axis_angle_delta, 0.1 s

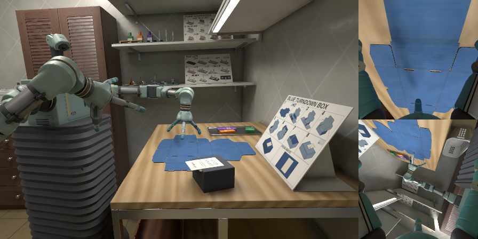R 463 -236 1122, 21 85 -48, -95 29 10, 142, tips 0 -109 127, 96 55 129, -96 55 129. L 582 250 881, -9 -7 -99, 78 62 -12, 142, tips 0 109 127, 95 -55 129, -95 -55 129. Base. Camera 827 -903 1218, -22 96 -20, 98 22 -4

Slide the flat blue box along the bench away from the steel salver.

right position: 0.1 6.8 -4.1; rotation: -0.55 0.73 0.41 14.8; thumb: 0.0 0.0 0.0; index: 0.0 0.0 0.0; middle: 0.0 0.0 0.0
left position: 0.0 0.0 0.0; rotation: -0.97 -0.24 0.09 0.1; thumb: 0.0 0.0 0.0; index: 0.0 0.0 0.0; middle: 0.0 0.0 0.0
base: 0.0 0.0 0.0
